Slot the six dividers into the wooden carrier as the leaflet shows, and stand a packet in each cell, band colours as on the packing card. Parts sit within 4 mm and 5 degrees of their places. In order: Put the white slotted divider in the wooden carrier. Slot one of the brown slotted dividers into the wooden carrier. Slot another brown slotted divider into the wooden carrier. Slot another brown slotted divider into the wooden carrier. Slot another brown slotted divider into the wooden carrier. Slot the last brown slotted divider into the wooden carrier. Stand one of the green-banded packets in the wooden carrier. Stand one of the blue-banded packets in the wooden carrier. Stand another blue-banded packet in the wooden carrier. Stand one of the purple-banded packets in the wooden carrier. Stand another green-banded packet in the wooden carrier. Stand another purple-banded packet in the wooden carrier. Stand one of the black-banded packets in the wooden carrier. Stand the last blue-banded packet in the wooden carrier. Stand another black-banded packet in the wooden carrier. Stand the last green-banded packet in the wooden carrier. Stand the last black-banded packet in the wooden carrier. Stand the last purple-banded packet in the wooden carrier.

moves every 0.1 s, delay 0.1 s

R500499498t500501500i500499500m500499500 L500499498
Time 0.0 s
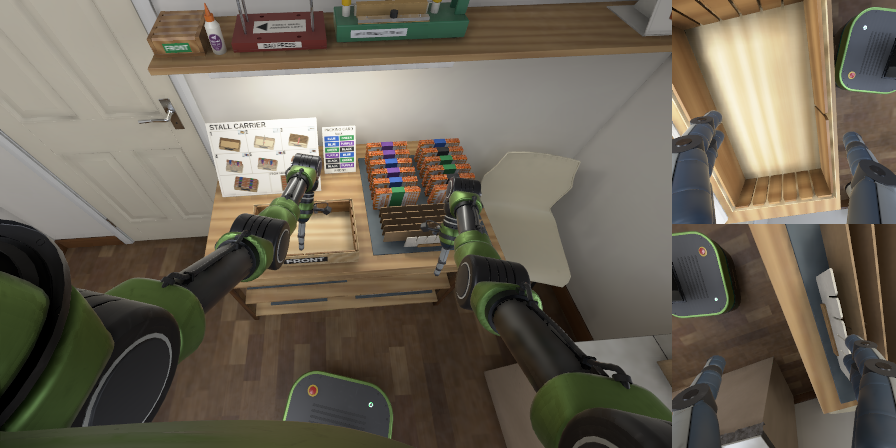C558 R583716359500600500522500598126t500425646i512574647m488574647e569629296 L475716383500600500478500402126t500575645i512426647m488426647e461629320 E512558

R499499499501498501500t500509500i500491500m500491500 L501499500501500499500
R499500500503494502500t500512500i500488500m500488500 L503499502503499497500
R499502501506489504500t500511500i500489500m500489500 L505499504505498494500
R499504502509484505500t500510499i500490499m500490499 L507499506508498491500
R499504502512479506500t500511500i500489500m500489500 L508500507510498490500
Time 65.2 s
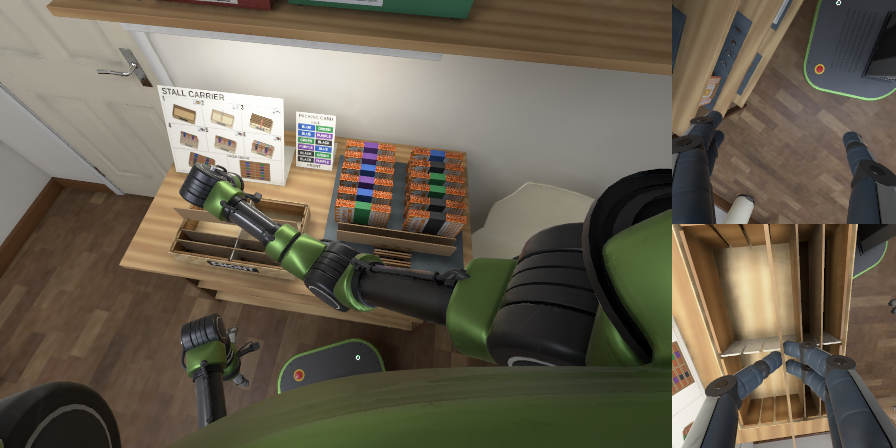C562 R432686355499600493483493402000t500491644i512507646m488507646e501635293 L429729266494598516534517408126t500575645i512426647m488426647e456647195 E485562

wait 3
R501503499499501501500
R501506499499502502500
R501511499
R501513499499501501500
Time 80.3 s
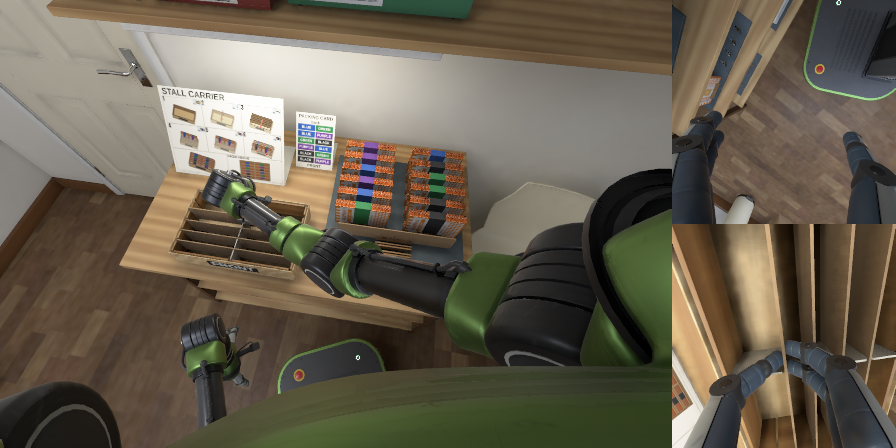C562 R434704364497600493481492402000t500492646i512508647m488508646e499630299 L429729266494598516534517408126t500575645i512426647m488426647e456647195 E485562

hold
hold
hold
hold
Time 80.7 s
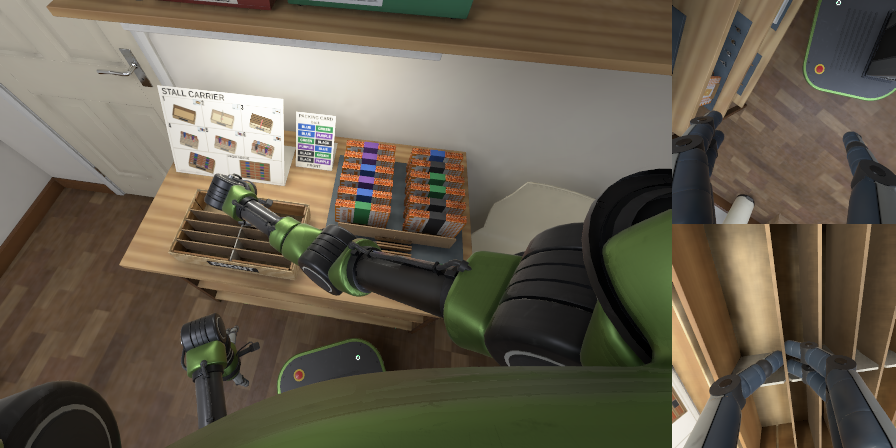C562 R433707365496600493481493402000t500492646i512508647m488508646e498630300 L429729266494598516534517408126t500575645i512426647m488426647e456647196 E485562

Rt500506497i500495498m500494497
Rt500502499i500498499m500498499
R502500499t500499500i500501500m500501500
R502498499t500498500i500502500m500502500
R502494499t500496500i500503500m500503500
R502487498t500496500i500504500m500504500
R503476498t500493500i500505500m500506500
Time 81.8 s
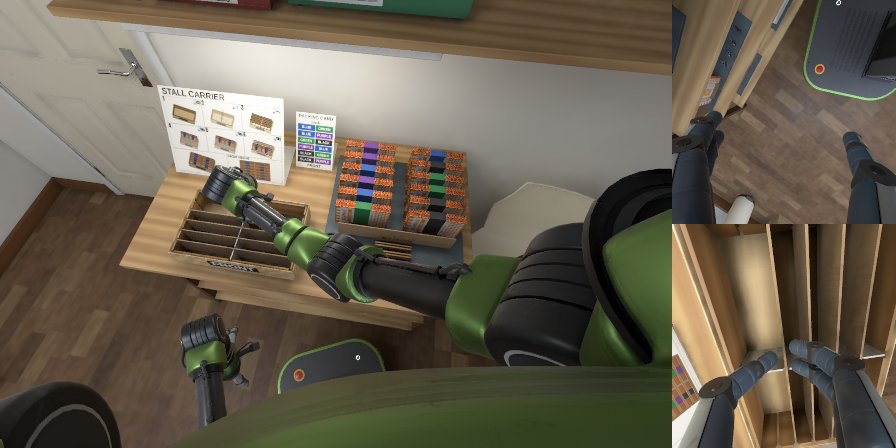C562 R437698364496600494481493402014t500484646i512514647m488515646e502633297 L430729266494598516534517408126t500575645i512426647m488426647e456647195 E485562

R564494493501499499500
R570498492
R574499492501499499500
R575500491
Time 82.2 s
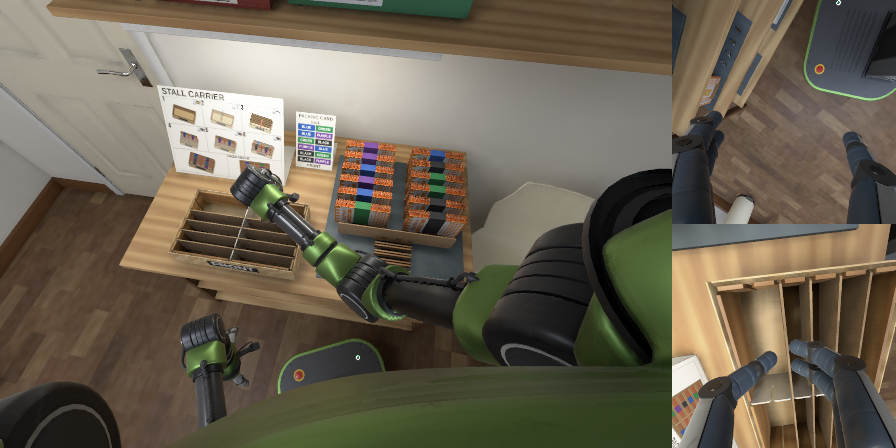C562 R456696362497600495481494402014t500484646i512515647m488515646e516644290 L429729266494598516534517408126t500575645i512426647m488426647e456647195 E485562

R576500491501500499500
R576500491501500499500
R575499491501500499500
R575499491501499499500
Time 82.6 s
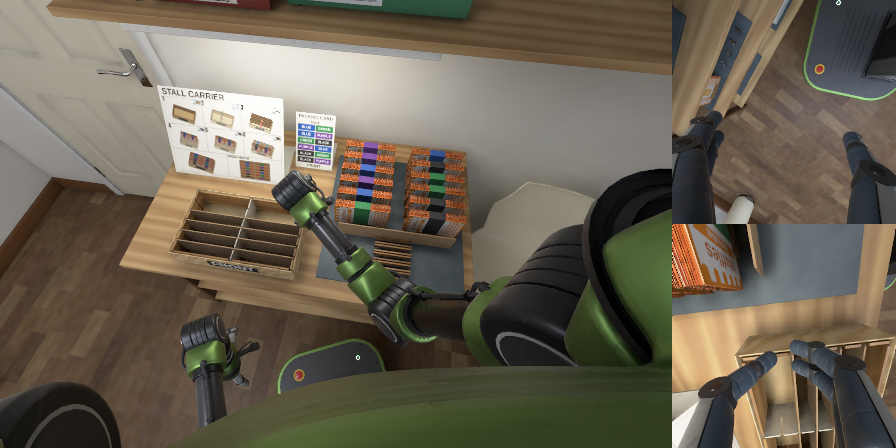C562 R477696360497600496482495402014t500484646i512515647m488515646e531651280 L429729266494598516534517408126t500575645i512426647m488426647e456647196 E485562

R575499491502499499500
R575500491
R575500491
R575500491501500498500
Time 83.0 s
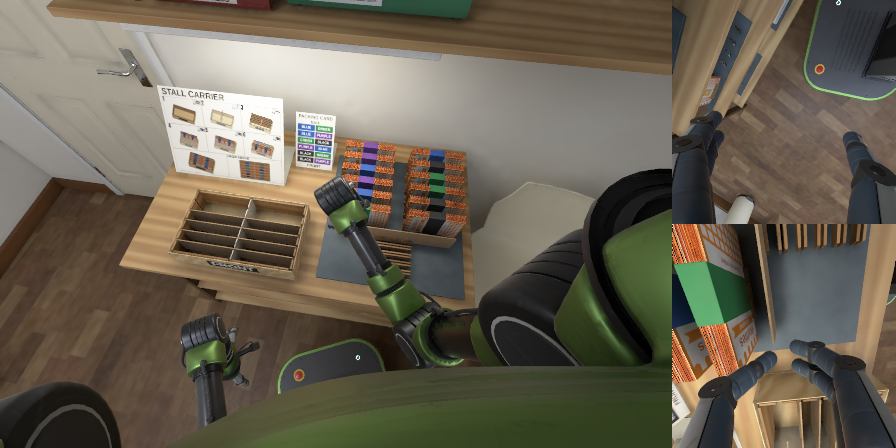C562 R504696357498600497482497402014t500484646i512515647m488515646e543655269 L429729266494598516534517408126t500575645i512426647m488426647e456647196 E485562

R575499491
R574499491502499498500
R572499491
R567500492
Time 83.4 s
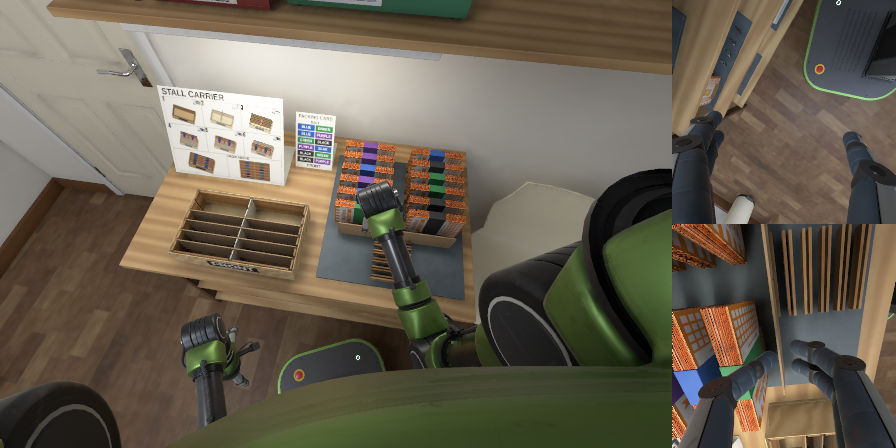C562 R528696354499600499483498401014t500484646i512515647m488515646e549655258 L429729266494598516534517408126t500575645i512426647m488426647e456647196 E485562

R560502492
R547506494501500499500
R533510496
R519509497
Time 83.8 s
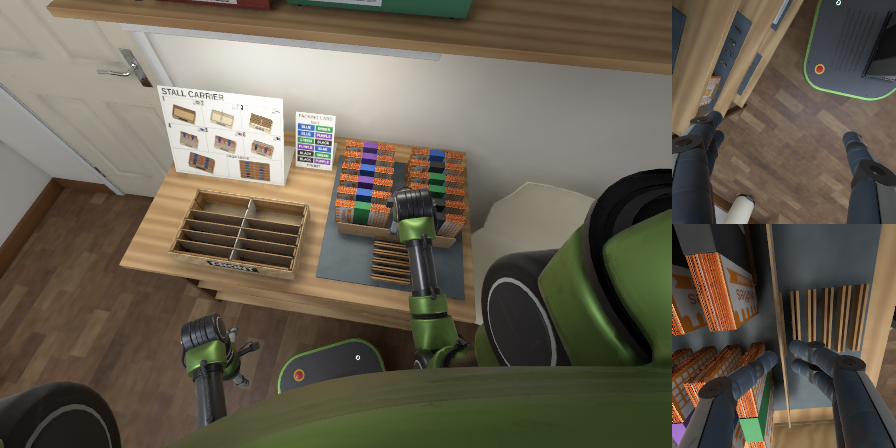C562 R546697352499600500483499401014t500484646i512515647m488515646e550655251 L429729266494598516534517408126t500575645i512426647m488426647e455647196 E485562

hold
hold
hold
hold
hold
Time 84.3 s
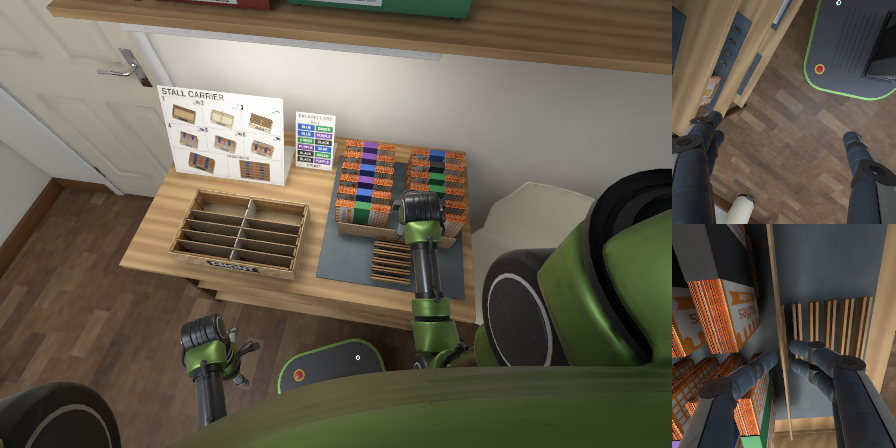C562 R549699352500600500483500401014t500484646i512515647m488515646e549655249 L429729266494598516534517408126t500575645i512426647m488426647e455647196 E485562

hold
hold
R499500500
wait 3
R500508499
R500516499
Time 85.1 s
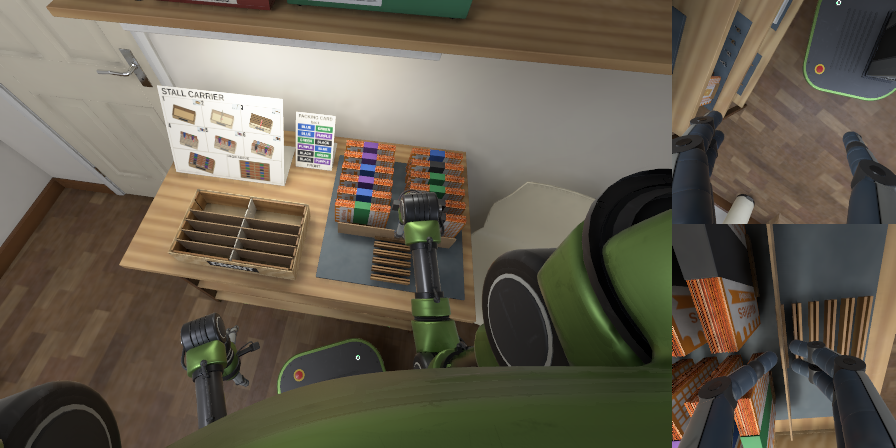C562 R549699352500600500483500401014t500484646i512515647m488515646e549655249 L429729266494598516534517408126t500575645i512426647m488426647e455647196 E485562

R500522499
R500521499
R500515499
hold
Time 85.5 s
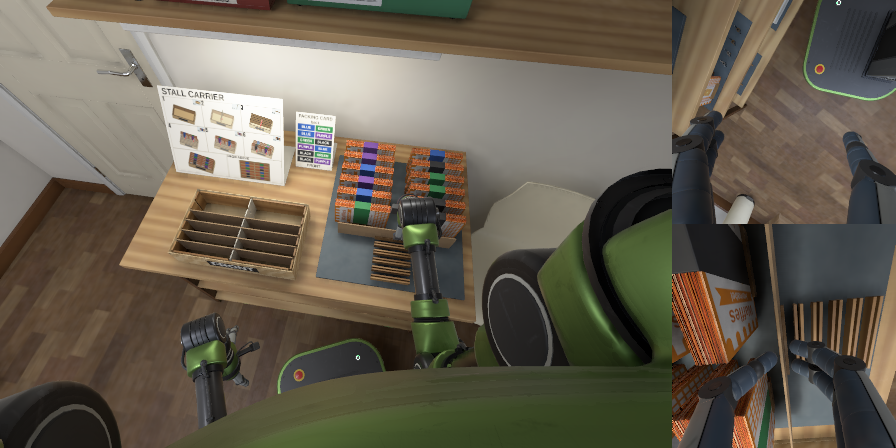C562 R549704352500600500483500401014t500484646i512515647m488515646e549654248 L429729266494598516534517408126t500575645i512426647m488426647e455647196 E485562

hold
R500501500
hold
hold
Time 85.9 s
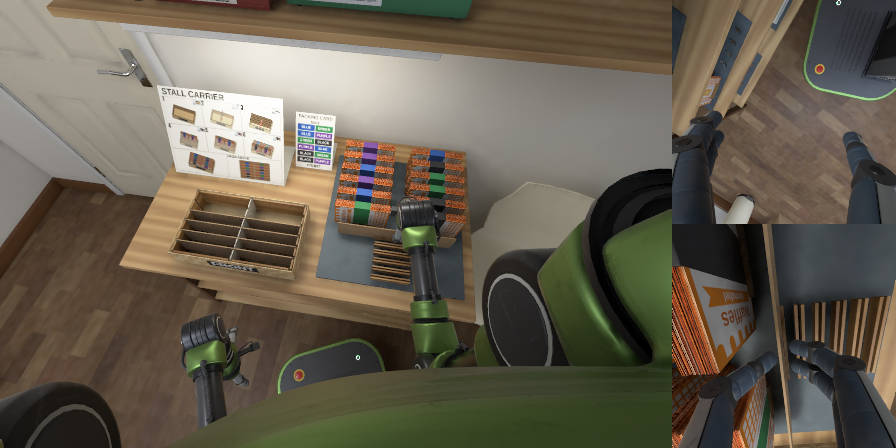C562 R549707352500600500483500401014t500484646i512515647m488515646e549654248 L429729266494598516534517408126t500575645i512426647m488426647e455647196 E485562

Rt500504500i500495500m500496500
Rt500505500
Rt500505500i500495500m500495500
Rt500505500i500494500m500495500
Rt500505500i500494500m500495500
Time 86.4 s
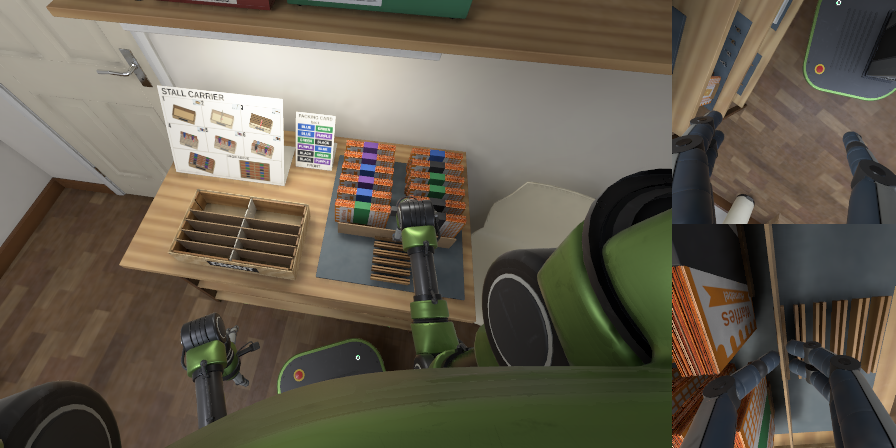C562 R549707352500600500483500401006t500488646i512511647m488512646e549654248 L429729266494598516534517408126t500575645i512426647m488426647e455647196 E485562

Rt500505500m500495500
Rt500501499i500498499m500498500
R500500499t500504498i500496498m500498499
Rt500507496i500494496m500496497
Rt500510496i500492497m500494497
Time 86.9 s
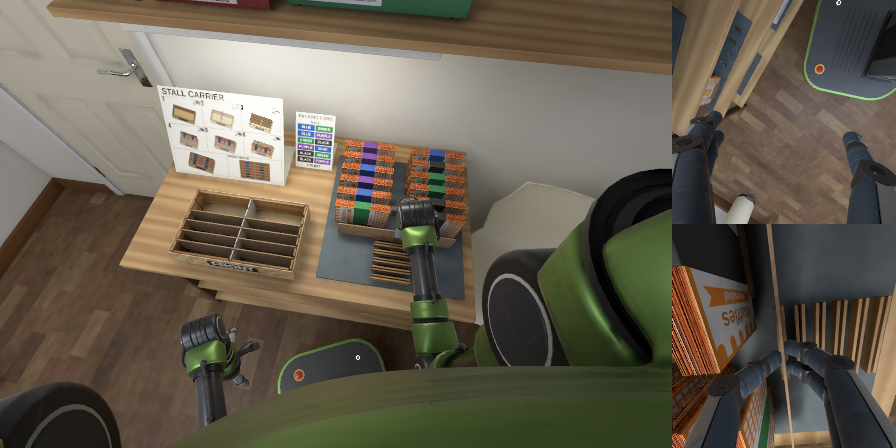C562 R549707352500600500483500401000t500490646i512507647m488508647e549654248 L429729266494598516534517408126t500575645i512426647m488426647e455647196 E485562

R499499499t500509496i500493497
R496499500m500495498
R491499501
R488500502
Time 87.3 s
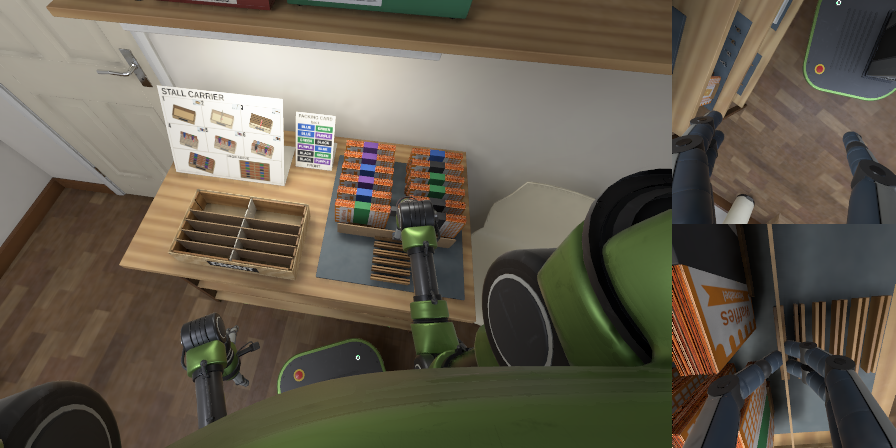C562 R548707352500600500483500401000t500492645i512507647m488507646e549654248 L429729266494598516534517408126t500575645i512426647m488426647e455647196 E485562

R488500501
R491500501
hold
hold
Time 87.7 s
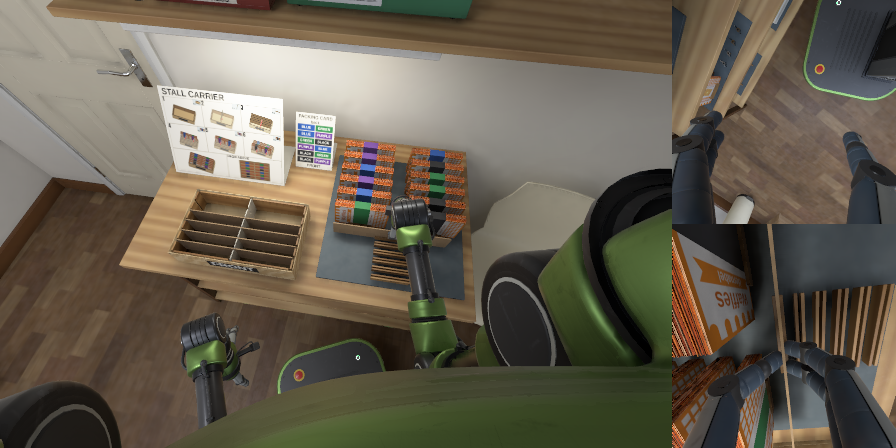C562 R545707352500600500483500401000t500492645i512507647m488507646e550655249 L429729266494598516534517408126t500575645i512426647m488426647e456647196 E485562

hold
hold
Rt500504498i500496498m500497499
R500499499t500499500i500499500m500499500
Rt500498500i500502500m500502500
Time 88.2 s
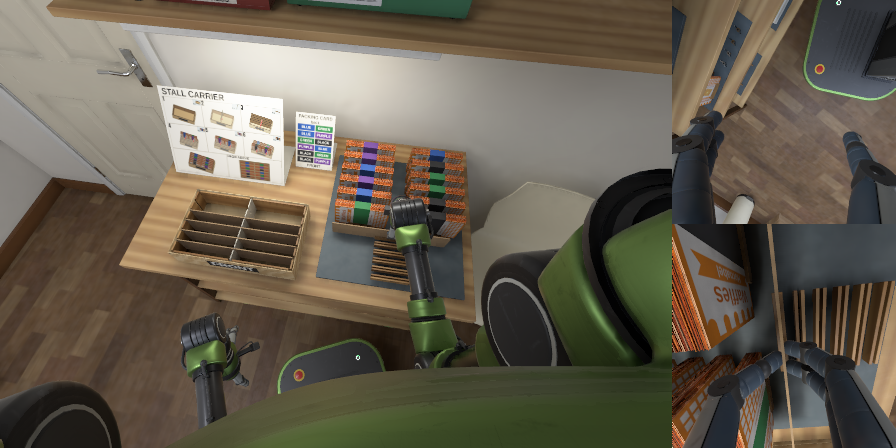C562 R544707352500600500483500401000t500492645i512507647m488508646e550655249 L429729266494598516534517408126t500575645i512426647m488426647e455647196 E485562

Rt500498500i500503500m500503500
Rt500497500i500504500m500504500
Rt500495500i500507500m500506500
hold
